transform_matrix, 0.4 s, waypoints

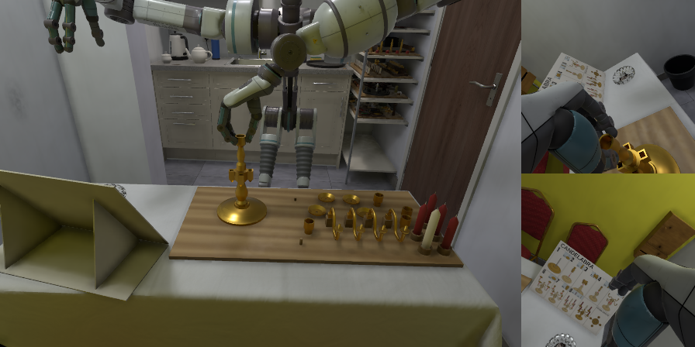R 604 -509 487, 0 0 -100, 100 0 0, 119, tips 21 -14 152, 30 130 154, 6 130 155. L 620 -82 259, 1 1 -100, -27 96 0, 17, tips 20 -39 153, 33 -76 154, 9 -77 154. Base. Camera 1419 96 565, -88 -14 -46, -16 99 1
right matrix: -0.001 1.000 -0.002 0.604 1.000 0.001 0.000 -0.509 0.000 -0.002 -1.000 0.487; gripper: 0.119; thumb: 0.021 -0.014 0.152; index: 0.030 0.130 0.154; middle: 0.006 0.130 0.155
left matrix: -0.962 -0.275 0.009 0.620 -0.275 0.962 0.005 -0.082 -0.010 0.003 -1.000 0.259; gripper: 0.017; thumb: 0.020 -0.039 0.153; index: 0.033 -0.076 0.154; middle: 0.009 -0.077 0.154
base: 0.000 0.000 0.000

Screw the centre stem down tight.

right matrix: -0.001 1.000 -0.002 0.604 1.000 0.001 0.000 -0.510 0.000 -0.002 -1.000 0.488
left matrix: -0.978 0.210 0.009 0.621 0.210 0.978 0.003 -0.084 -0.008 0.005 -1.000 0.259; gripper: 0.002; thumb: 0.024 -0.065 0.144; index: 0.031 -0.063 0.150; middle: 0.009 -0.065 0.149
